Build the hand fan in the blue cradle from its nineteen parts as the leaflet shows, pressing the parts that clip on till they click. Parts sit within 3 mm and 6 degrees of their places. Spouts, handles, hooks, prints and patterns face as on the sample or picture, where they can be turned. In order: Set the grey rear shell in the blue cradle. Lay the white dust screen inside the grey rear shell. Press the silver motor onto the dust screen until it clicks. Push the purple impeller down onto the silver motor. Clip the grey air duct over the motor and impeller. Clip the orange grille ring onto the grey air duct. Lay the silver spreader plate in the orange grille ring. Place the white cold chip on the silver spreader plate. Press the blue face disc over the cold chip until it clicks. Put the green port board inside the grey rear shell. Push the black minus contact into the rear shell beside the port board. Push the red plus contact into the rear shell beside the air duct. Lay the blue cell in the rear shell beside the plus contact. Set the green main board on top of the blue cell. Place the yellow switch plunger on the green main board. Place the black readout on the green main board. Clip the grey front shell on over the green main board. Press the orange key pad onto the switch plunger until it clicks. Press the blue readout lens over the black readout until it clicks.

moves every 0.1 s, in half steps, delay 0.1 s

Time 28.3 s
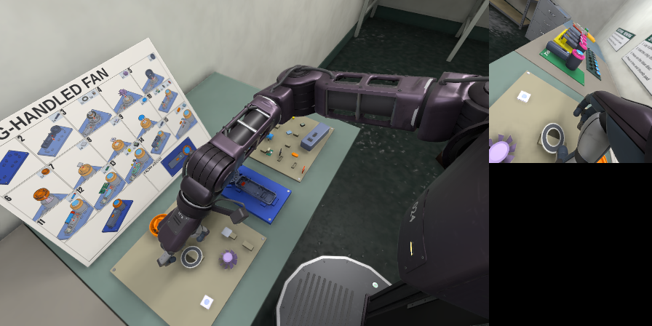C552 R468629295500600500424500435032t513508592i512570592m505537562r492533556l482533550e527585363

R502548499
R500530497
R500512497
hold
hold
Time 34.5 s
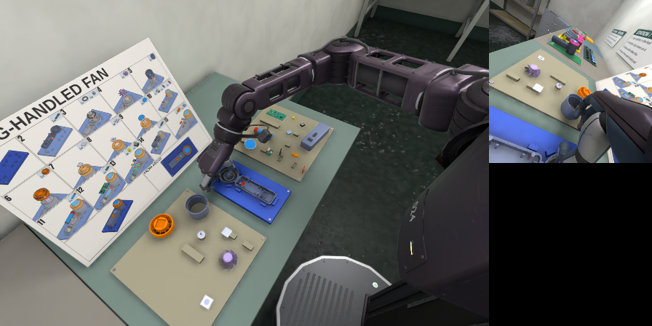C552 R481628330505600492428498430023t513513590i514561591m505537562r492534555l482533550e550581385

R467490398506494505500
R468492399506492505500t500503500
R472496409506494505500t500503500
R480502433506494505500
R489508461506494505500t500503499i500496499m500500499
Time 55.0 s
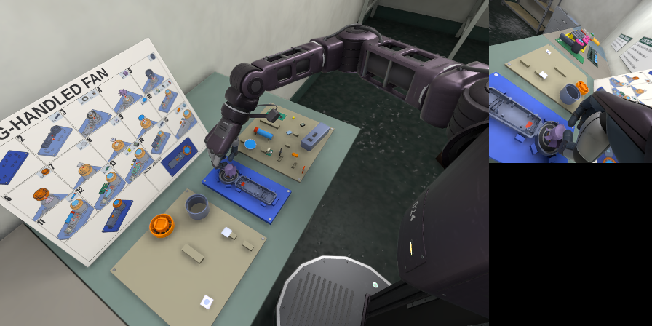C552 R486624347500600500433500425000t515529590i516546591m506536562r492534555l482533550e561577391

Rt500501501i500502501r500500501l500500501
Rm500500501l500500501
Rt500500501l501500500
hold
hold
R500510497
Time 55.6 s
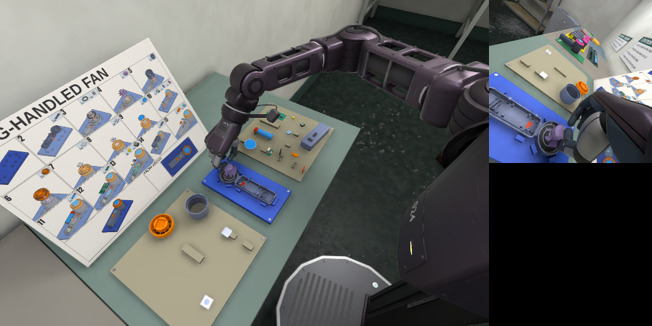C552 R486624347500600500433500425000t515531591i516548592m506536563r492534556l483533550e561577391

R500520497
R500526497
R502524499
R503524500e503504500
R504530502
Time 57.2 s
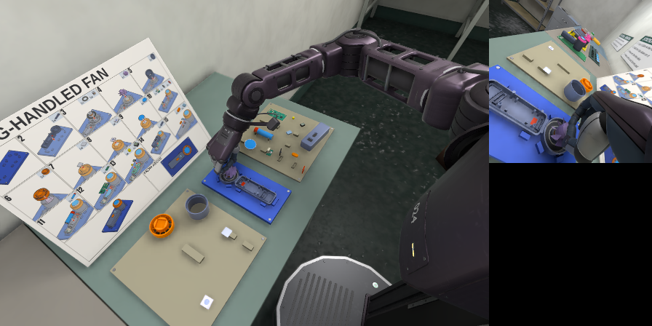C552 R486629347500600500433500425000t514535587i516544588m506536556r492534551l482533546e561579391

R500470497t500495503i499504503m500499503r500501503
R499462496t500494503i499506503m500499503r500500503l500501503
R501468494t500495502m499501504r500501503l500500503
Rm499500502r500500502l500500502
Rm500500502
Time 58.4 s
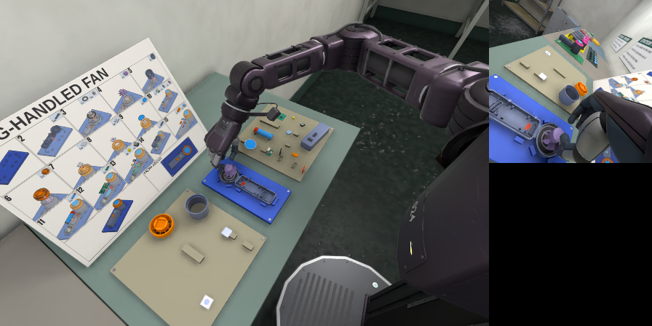C552 R486622347500600500433500425025t515516602i514567604m504540583r492534555l482533550e561576391

Rt500476502i504520501m500548522
Rt499487498i504510498m502533506
Rt499494499i503504499m502516500
hold
hold
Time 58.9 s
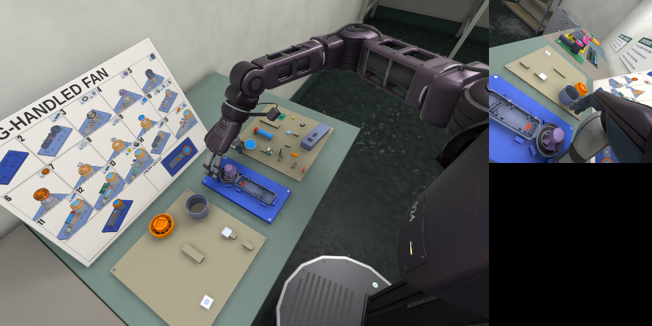C552 R486622347500600500433500425081t513490603i520588605m505589606r492534555l482533550e561576391

R496486495
R493474488t500509501i500495501m500494500
R478468467i500488501m500488499
R464474444i500494501m500489500e450484480
R451480427t500505500i500496500m500495500
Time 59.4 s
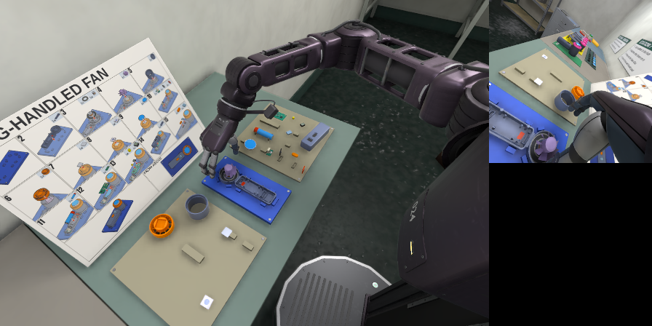C552 R482617341500600500433500425068t513498604i520580606m506579605r492534555l482533550e555574389

R446488420i500499500
R448496422t500510501i500495500m500497500r500500499l500500499
R452502428t500503500i500501500m500499500r499500500l501500500
R465508446t500499500i500499500r500500501
R481512467m500501500r500500501
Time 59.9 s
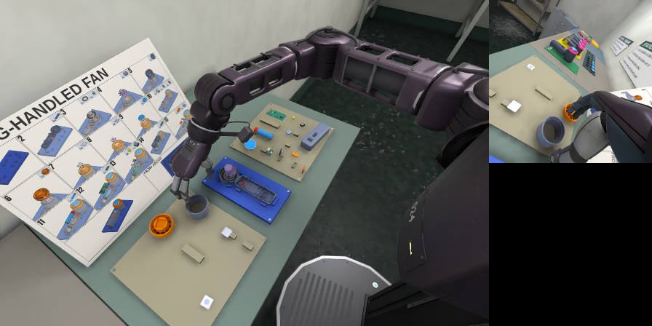C552 R470617324501600500433501425060t513504605i520578606m505577605r492534555l482533550e539573379

Rt500497500
R499504496
hold
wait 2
R500520497
R500544497
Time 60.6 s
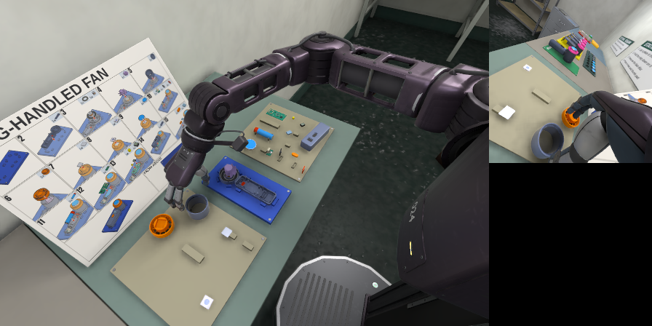C552 R469618323500600500433500425063t512501605i520577606m505577605r492534556l483533550e538575378

R499560498e502526496
R499558498
R500542497
R500528497
R502514499
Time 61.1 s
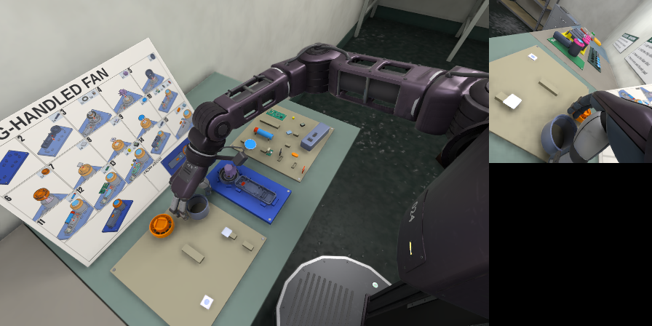C552 R469631323500600500433500425063t512501605i520577606m506577605r492534556l483533550e538581377

hold
hold
hold
Rt500504500i500497500m500495500
hold
Rt500504500i500497500m500495500
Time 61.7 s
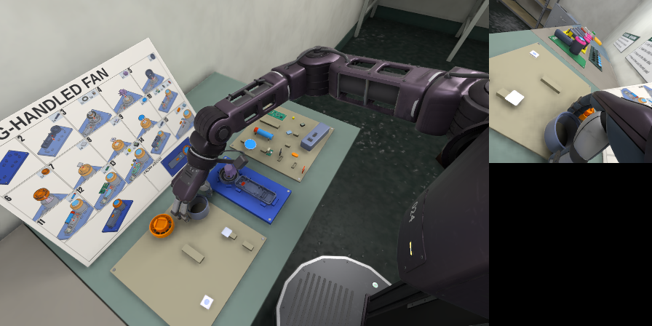C552 R469632323500600500433500425059t513503605i520575606m505575605r492534556l483533550e539581377

Rt500504500i500497500m500495500
Rt500504500i500497500m500495500
Rt500504500i500497500m500495500
Rt500504500i500497500m500495500
Rt500499500i500496500m500500499
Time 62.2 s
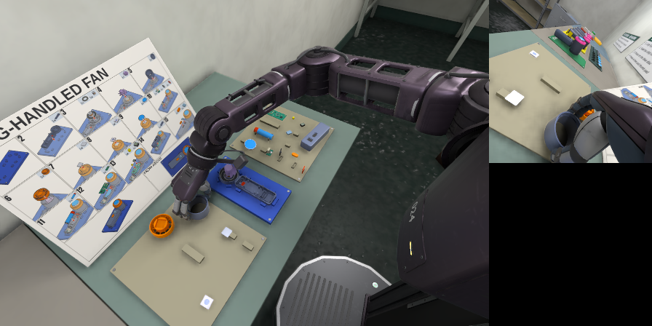C552 R469632323500600500433500425049t513507605i520571606m505568606r492534556l483533550e539581377

Ri500496500m500501500
Ri500496500
Rt500503500i500499500m500498500
Rt501511499i500497499m500494499r500500498l500500499
Rt501519498i500494499m500492498l500500498
Rt501519498i499492499m500492498r500500497
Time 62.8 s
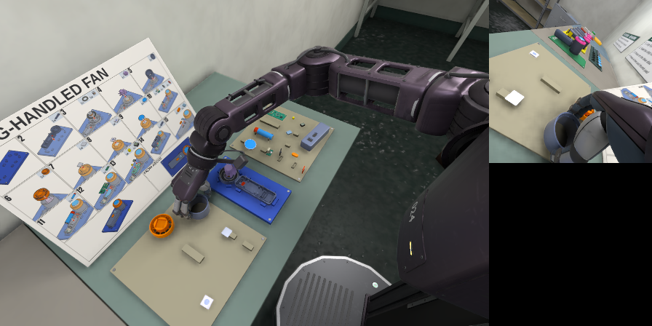C552 R469632323500600500433500425047t513508604i520568605m505567605r492534555l483533550e539581377

Rt501519498i499489499m500489498l500500498
Rr500500498l500500498
Rr500500498
Rt501520497r500500498l501500498
hold
R500498497r500500498l500500498
R500490497
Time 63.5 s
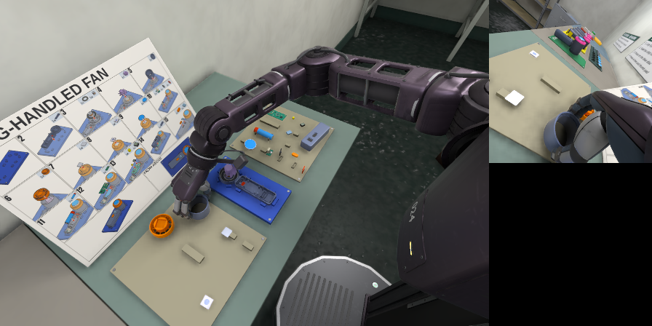C552 R469632323500600500433500425045t513509605i520567605m506566605r492534550l483533545e539581377

R503476500
R511454512r500501498l500501499
R523436528
R541434552
R557442575
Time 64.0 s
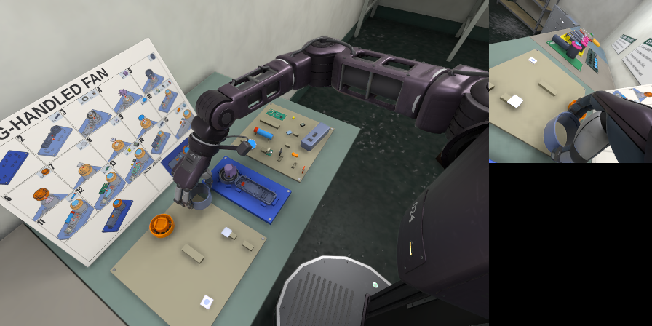C552 R473621328500600500433500425045t513509605i520567605m506566605r492534548l482534544e543576382

R568460586r499501499l500501499e582474554
R567472585
R550490565
R530504537
R513510515
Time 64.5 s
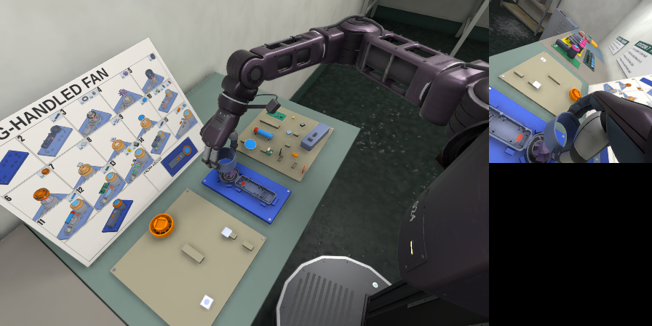C552 R486615346500600500433500425045t513509605i520567605m506566605r491535547l482535543e560572392

hold
hold
hold
R499512498
R499526498
R499536498
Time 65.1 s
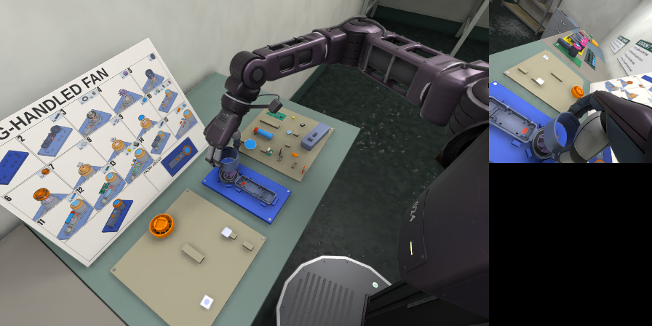C552 R487619347500600500433500425045t513509605i520567605m506566605r491535547l482535543e561574392

R500536497503500500500
R500534497
R500530497
R500522497
R500516497
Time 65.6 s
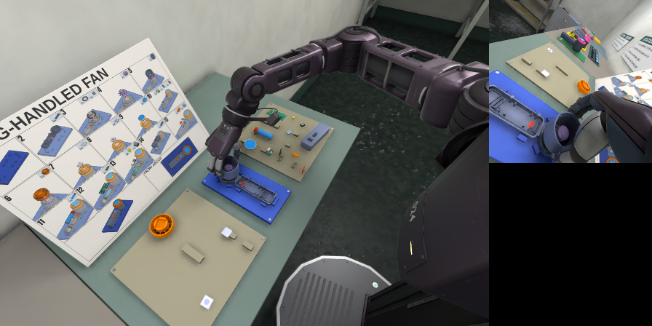C552 R487627347500600501433501425045t513509605i520567605m506566605r491535547l482535543e561578391

R500512497
R499510498
hold
R502502499
R502502499500500500500
hold
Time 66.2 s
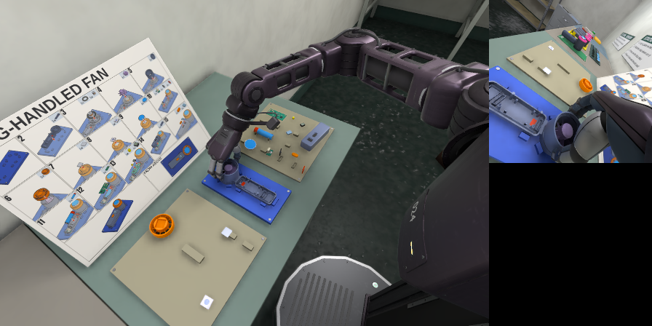C552 R486628347500600501433501425045t513509605i520567605m506566605r491535547l482535543e561579391

hold
R502506499t502529494i499486498m499486496r500501500
R502510499t502534492i498483497m499484495
R502520499t503535491i498482497m499483495
R502528499i498482496
R503536500
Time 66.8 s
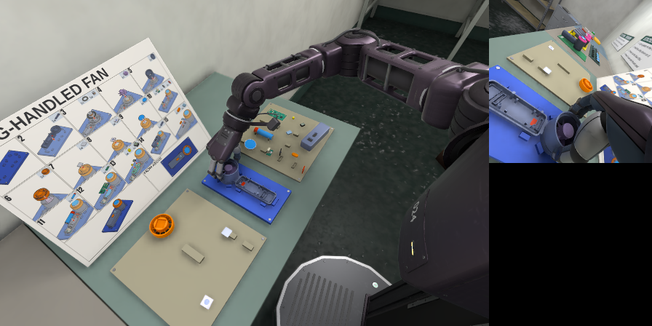C552 R486629347499600501433500425044t512509605i519566605m505566605r491536547l482535543e561579391

R503544500
R504542502
hold
hold
R504536502
R502540503
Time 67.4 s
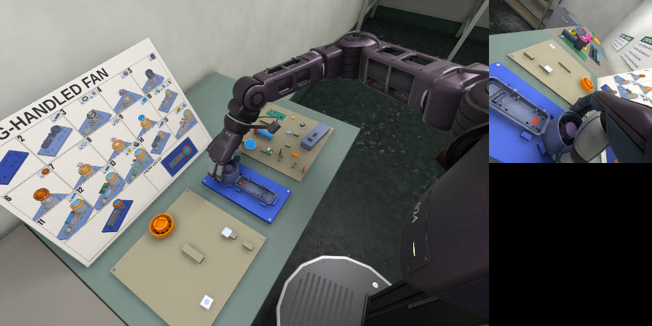C552 R486631346498600501433499425044t512508604i519565605m504564604r491536547l482535543e561580391

hold
hold
hold
R504522502t504534492i499485498m500486498e500500500
R503510500t503531493i499487498m500488498e501494502
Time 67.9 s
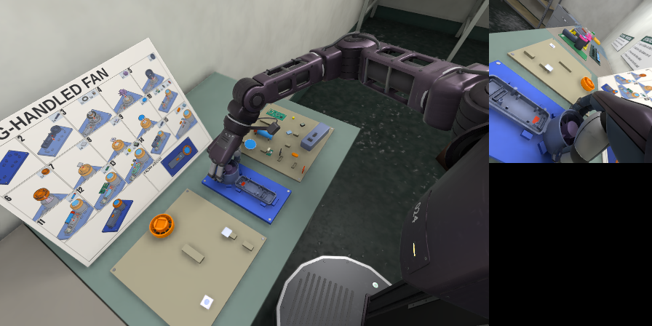C552 R486631346498600501433499425044t511508604i520565605m504564604r491536547l482535543e561580391

R503502500t503528494i499488498m501489498e498492501
R502496499t502520497i499491499m501491499
R502496499t500507500i500496500m500497500
R502496499t500499500i500501500m499500500
Rt500497500i500502500m499502500
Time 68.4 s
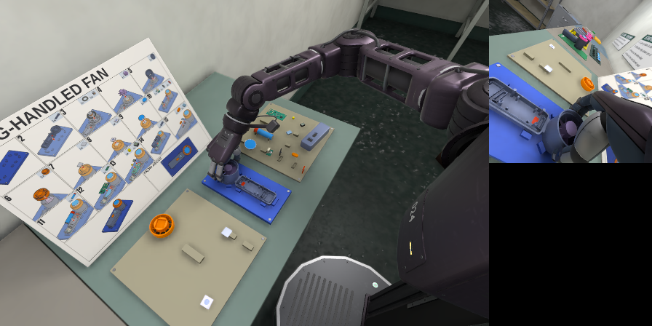C552 R486631347500600501433500425047t512507604i520567605m504566605r491536547l482535543e561579391

Rt500495500i500504500m500504500
Rt500492500i500509500m501510500r500499504l500499503
Rt501495500i500507500r500499503
Rt501499500m501505500r500498506l501498505
R500494497r500500503l500500503
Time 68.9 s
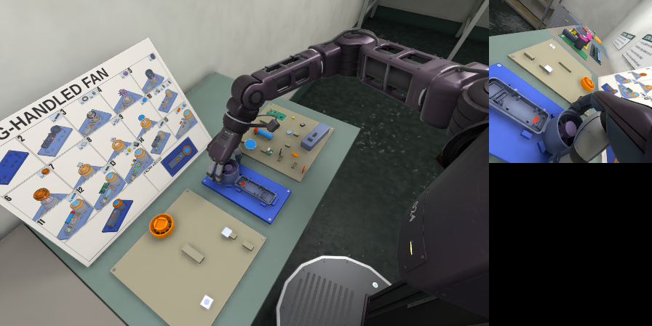C552 R487630347500600501433501425063t512501604i520576605m505576605r491535551l482534546e561579391

R500472497r500500503l500500502
R499446496t500499500i500502500m500501500r500500502l500500501
R492434489t500499500r500499502
R479440478500498500500i500501500l501500501
R453460453r500500501
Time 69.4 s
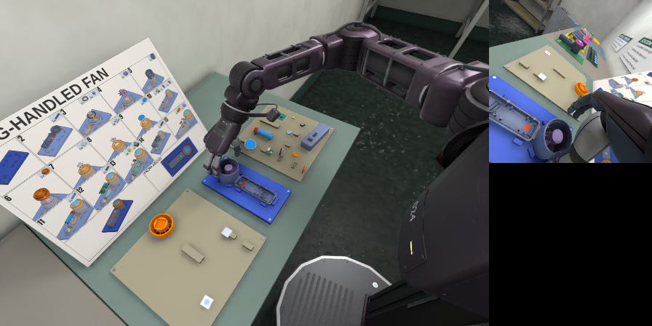C552 R485619345500600501434501425064t512500604i520578605m505577605r492534555l482533549e559574391

R430482432l500500501
R417494417e404496444
R413496415500500500500e405492436
R412496414498498501500
R412496414
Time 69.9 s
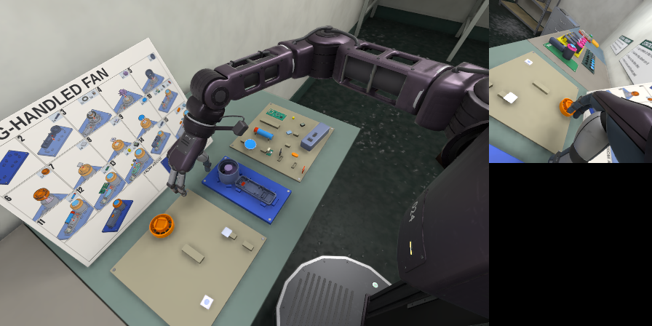C552 R465616327501600500435501424064t512500604i520578605m505577605r492534555l482533550e537573377

R418498419
R427504427
R452518451
R473530473
R491526492
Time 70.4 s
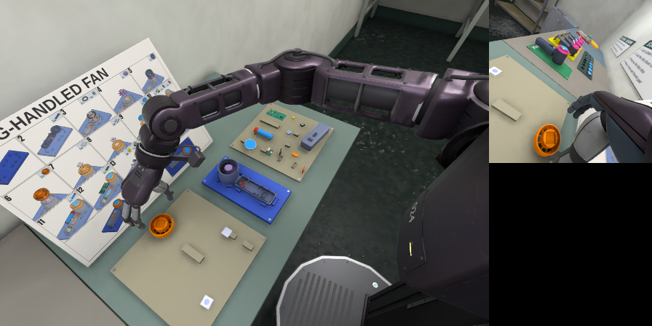C552 R450619312501600500435500424064t512500604i520578605m505577605r492534555l482533550e523575360

hold
R502502499
hold
hold
R500522500500492500500
R500544500500488500500
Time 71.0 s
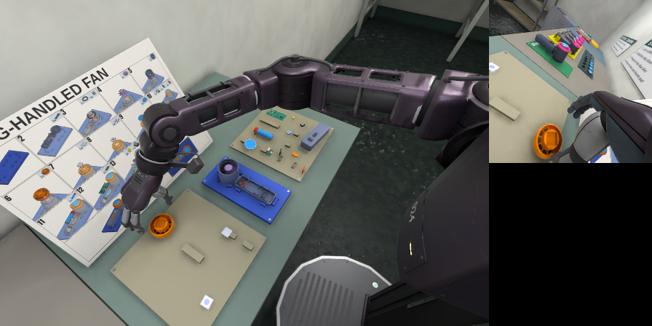C552 R450621312500600500435500424064t512500604i520578605m505577605r492534555l482533550e523577359

R499560498500488500500
R500556497e498526487
R500544497500496500500
R502530499
hold
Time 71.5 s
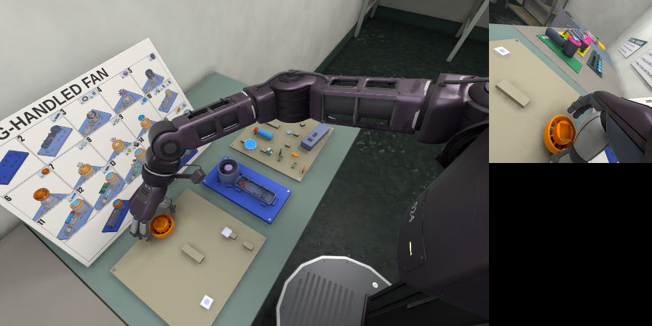C552 R449633312500600500441500420064t512500604i520578605m505577605r492534555l482533550e523583356

hold
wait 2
R500500497
Rt500505500i500495500m500495500
hold
Rt500505500i500495500m500495500
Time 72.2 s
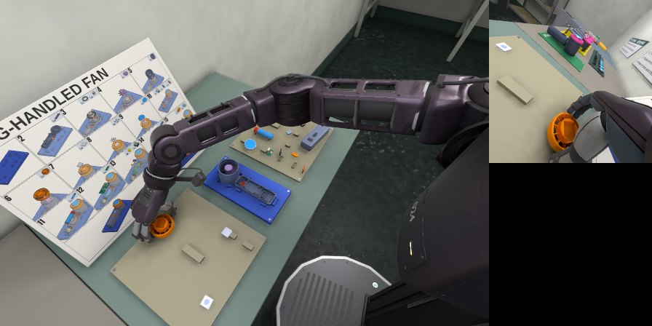C552 R449635312500600500441500419057t513504604i520574605m505574605r492534555l482533550e523583356

Rt500505500i500495500m500495500
Rt500505500i500495500m500495500
Rt500505500i500495500m500495500
Rt500499500i500498500m500501500
Rt500507500i499497500m500498500
Rt501515499i499494500m500494499r500500497l501500498
Rt501520497i499492499m500491498
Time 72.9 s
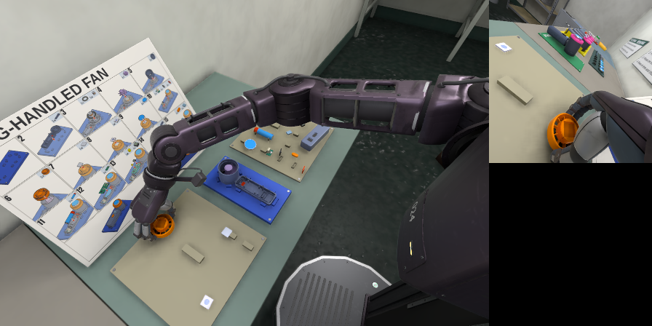C552 R449635312500600500441500419049t512508605i520569605m505569605r492534555l482533550e523583356

Ri499491499
Rt501519497i499489499m500490498r500500498l501500498
Rr500500498
Rr500500498l500500498
hold
R502498499r500500498l500500498
R502490499
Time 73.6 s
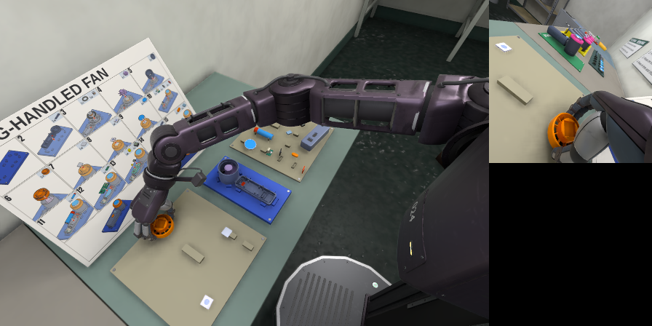C552 R449635312500600500441500419047t513509604i520568605m505569605r492534550l482533545e523583356

R503482500500504500500
R516468511500512500500r500501498l500501499
R532460526500520500500
R557458550500524500500
R574460567500524500500
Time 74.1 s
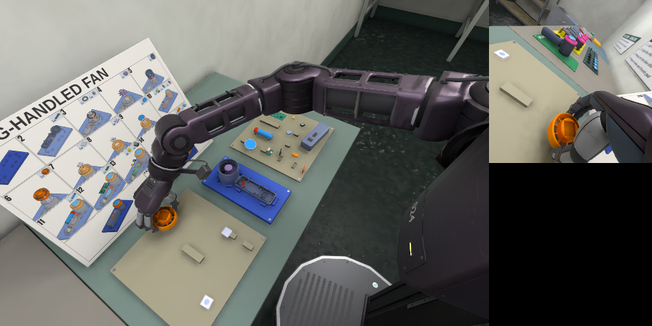C552 R455627317500600500432500427047t513509604i520568605m505569605r492535548l482534544e528579366

R585464574500524500500e583466596
R586466576500526500500
R589468576499526498500
R589472576500524497500
R583476573500524497500
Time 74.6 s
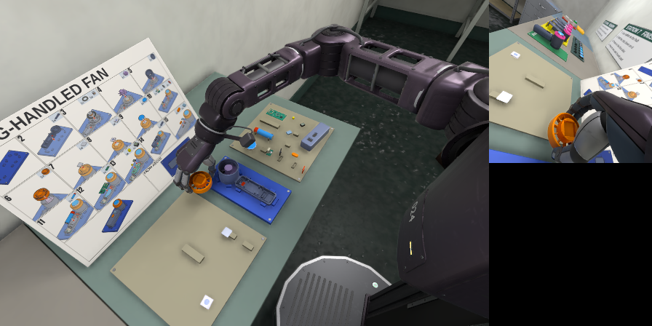C552 R476619336499600499418499443047t513509604i520568605m505569605r492535548l482534543e550573387

R576482566502524499500
R553494545500522500500
R528504524500516500500
R509508506499508498500
hold
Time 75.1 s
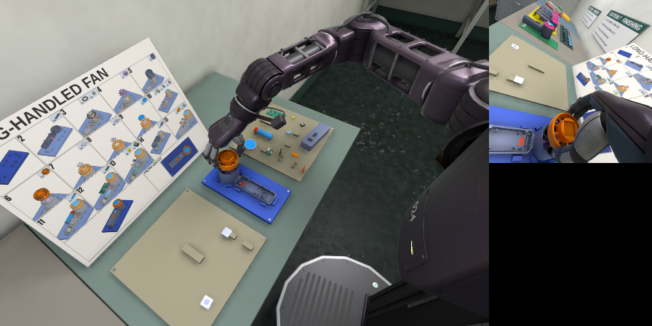C552 R487618347499600499410499456047t513509604i520568605m505569605r492535548l482534543e564572393

R502500499
hold
hold
hold
R498512497500502500500
R496524498
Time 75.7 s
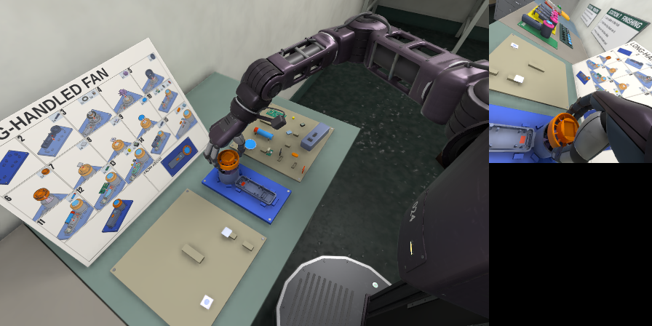C552 R487618347500600499410499456047t513509604i520568605m505569605r492535548l482534543e564572393

R499526498
R500518500
R502512499
R500510497
R500506497
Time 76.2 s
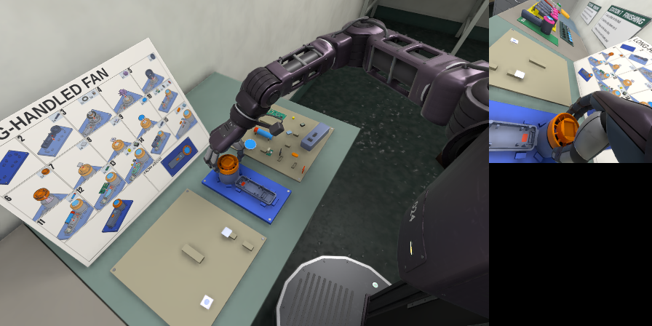C552 R487623347500600499410499457047t513509604i520568605m505569605r492535548l482534543e564574393

hold
hold
R500506497t501528495i499485498m500486497r500501499l500501499
R502512499t502533492i499483497m500484496
R502520499t502534491i499482497m500483496
R502530499t503535491r499501500
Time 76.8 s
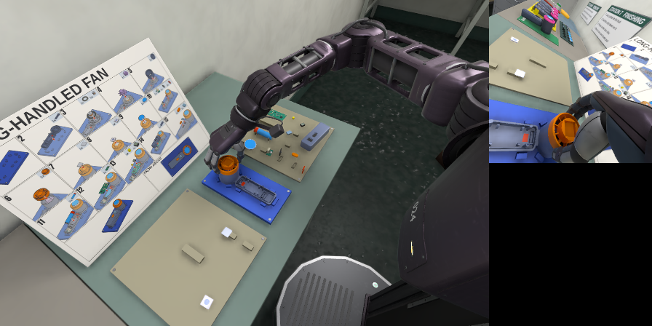C552 R487624347499600499410499457046t512509604i521567605m505568605r492535547l482535543e564575393

R503540500e502512499
R504546499e502512499
R503544500
hold
hold
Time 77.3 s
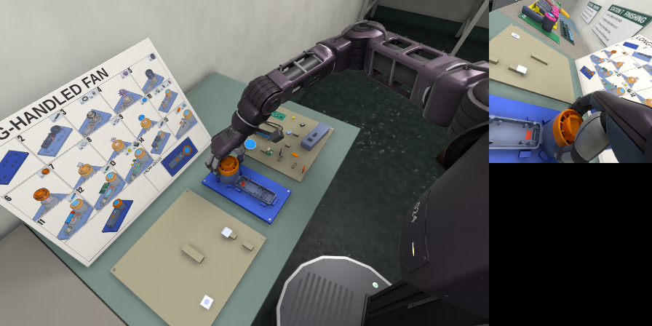C552 R487627347498600499410498457044t511510604i522567605m505567604r491536547l482535543e564576393

hold
R503530500
R503534500
R504534499
hold
R503534500
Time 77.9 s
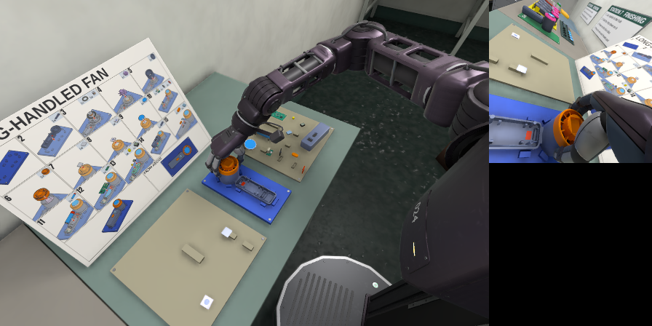C552 R487628347498600499410497457044t510510604i521567605m505567604r491536547l482535543e564576393

hold
hold
R503520500t504530493i497485497m500486497
R502510499t504527494i497486498m500487498
R502502499t504525495i498487498m500488498
R500494497t503518497i499491499m500491499
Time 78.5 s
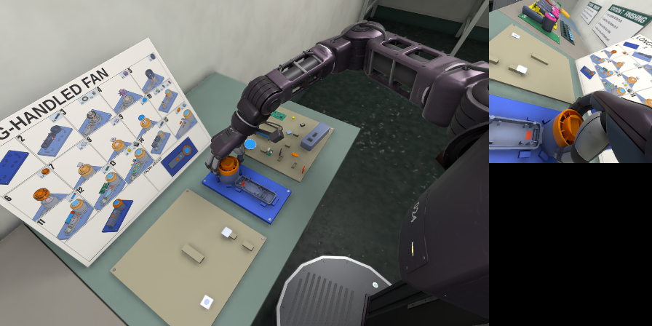C552 R487627347499600499410499457045t511510604i521567605m505567604r491536547l482535543e564576393

Rt501506500i500497500m500497500
R500496497t499499500i500501500m500501500
Rt499497500i500503500m500503500
Rt499496500i500505500m500505500
Rt501491500i499509500m500510500r500498502l500499503
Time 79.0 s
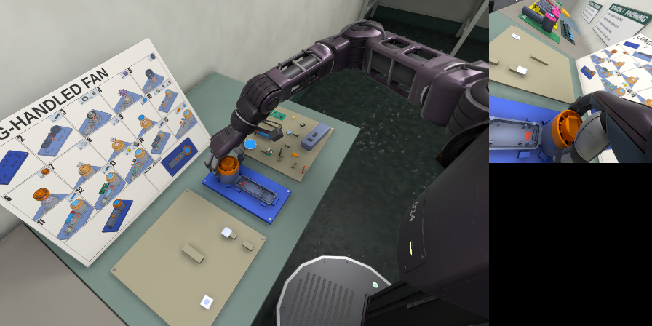C552 R487627347500600499410499457052t510506604i521571605m505571605r491536547l482535543e564575393

Rt502494500i499506500m500506500r500499503
Rt502497500i499503500r500499506l501498505
R500496497r500499504l500500503
R500482497t500501500r500500503l500500502
R500466497t500495500i500506500m500506500r500500502l500500501
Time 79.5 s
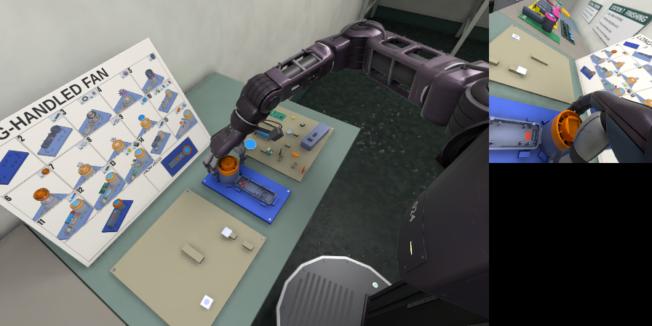C552 R487625347500600499410499457063t512501604i520577605m505577605r491534553l481534548e564575393

R500456500t500494500i500507500m500507501
R502460499l501500501
R500476497r500500501
R500490497
Rl500499501
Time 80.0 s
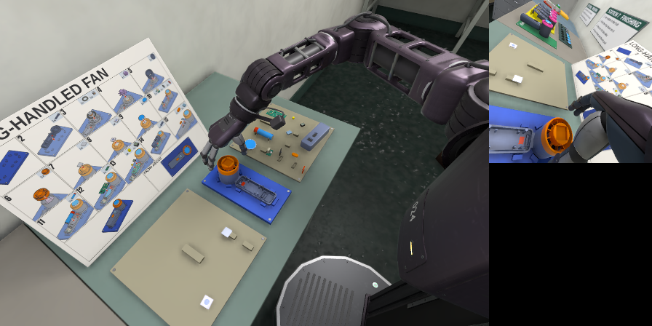C552 R487618347500600499410499457076t512495604i520584605m505584606r491534555l482534549e564571393

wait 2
Ri499500500m500499500
Rt500499500i497502500m499486498
Rt500497499i495503499m499468487
Rt500495499i494504499m500458468
Rm500471463
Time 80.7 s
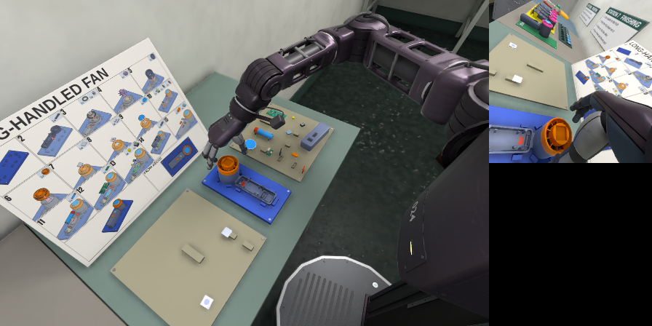C552 R487618347500600499410499457064t512492604i515587605m504550591r491534555l482533550e564571393

Rm501486475
hold
Ri499500500m500499494
Rm500500496
R500494497500498500500
